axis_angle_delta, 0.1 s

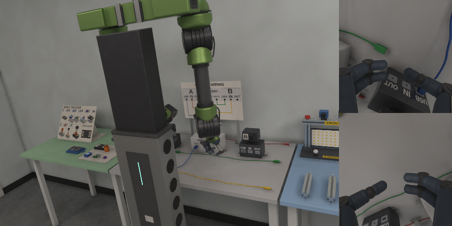R 336 -124 825, 14 7 -99, 37 92 12, 28, tips 0 -23 130, 12 22 131, -12 22 130. L 431 238 817, 14 -9 -99, -39 91 -13, 29, tips 0 24 130, 12 -22 130, -12 -22 130. Base. Camera -1035 -763 1576, 80 53 -29, 51 -85 -15

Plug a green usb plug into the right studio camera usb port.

right position: 0.7 -7.3 -0.5; rotation: -0.21 0.07 -0.98 13.3; gripper: 2.9; thumb: 0.0 0.0 0.0; index: 0.0 0.1 0.0; middle: 0.0 0.0 0.0
left position: 0.4 -1.6 -0.3; rotation: 0.17 0.10 0.98 12.8; gripper: 2.9; thumb: 0.0 0.0 0.0; index: 0.0 0.0 0.0; middle: 0.0 -0.1 0.0
base: 0.0 0.0 0.0
